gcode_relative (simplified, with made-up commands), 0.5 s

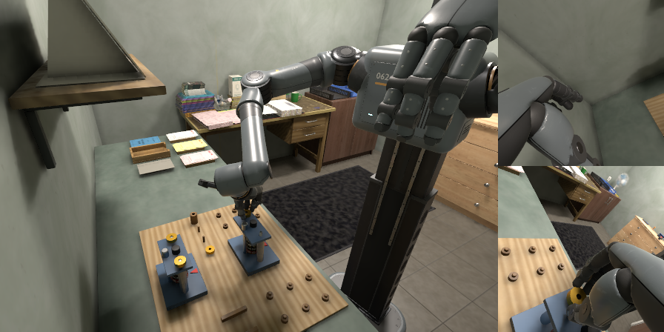R 486 -228 150, -7 -4 -100, -91 -40 8, 24, tips 17 26 124, 25 66 125, 6 67 125, -13 41 67. L 580 182 585, -1 0 -100, -100 -1 1, 96, tips 17 13 122, 29 -106 123, 6 -107 125, -18 -107 121. Base. Camera 917 281 674, -57 -66 -48, -76 65 1

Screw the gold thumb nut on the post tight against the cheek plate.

T1 G91 G1 X-0.3 Y-0.8 Z-0.4 A0.2 B0.2 C-37.7 S6.4
T1 M100 (thumb) 1.7 14.0 -4.0
T1 M100 (index) 0.1 -4.6 -1.9
T1 M100 (middle) 0.0 -3.5 -1.9
T1 M100 (ring) 0.2 -0.5 -3.6
